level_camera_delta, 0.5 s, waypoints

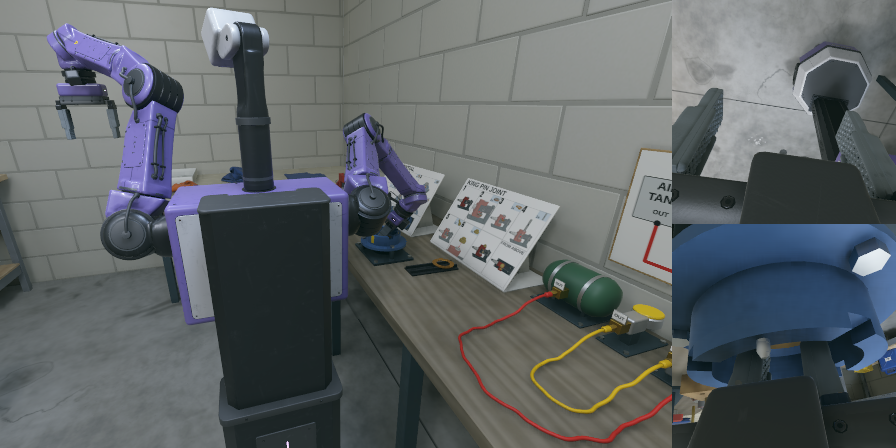R 179 485 1207, -47 83 29, -53 -1 -85, 28. L -641 72 915, 0 100 0, 96 0 28, 94. Base. Camera 556, 0 34 94, 100 1 0

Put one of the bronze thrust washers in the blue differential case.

R500500500499500500490 L500500500 B500500500
